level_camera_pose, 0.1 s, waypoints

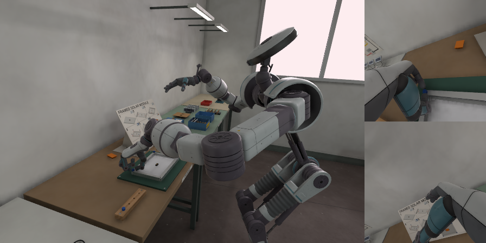R -44 220 1415, -49 43 -76, -81 9 58, 119, tips 21 -14 152, 30 130 154, 6 130 155. L -223 556 908, 2 100 0, 98 -2 20, 8, tips 24 -38 133, 26 -76 135, 9 -56 79. Camera 1385, 1 30 95, 100 -4 0
R489555604451543424419509558119t500500500i500500500m500500500 L444639477502600500598498520008t500500500i500500500m500500500

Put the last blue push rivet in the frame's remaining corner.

L444639477501600500598498520010t500501500i499496500m500502509
